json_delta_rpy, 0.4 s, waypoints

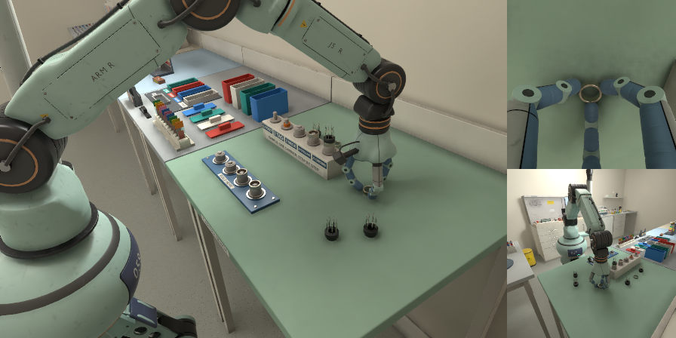R 599 7 13, 1 0 -100, 22 97 1, 27, tips 0 -23 145, 18 10 144, -18 10 145. Base. Camera 259 -559 497, 13 83 -54, 97 -22 -11

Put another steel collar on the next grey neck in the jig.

{"arm": {"position": {"x": -16.2, "y": 4.5, "z": 15.9}, "rotation": {"roll": 0.1, "pitch": 0.0, "yaw": 0.0}, "grip": 0.06, "thumb": {"thumb_x": 0.0, "thumb_y": 4.0, "thumb_z": -1.0}, "index": {"index_x": -3.9, "index_y": -2.5, "index_z": -1.5}, "middle": {"middle_x": 4.2, "middle_y": -2.4, "middle_z": -1.1}}}
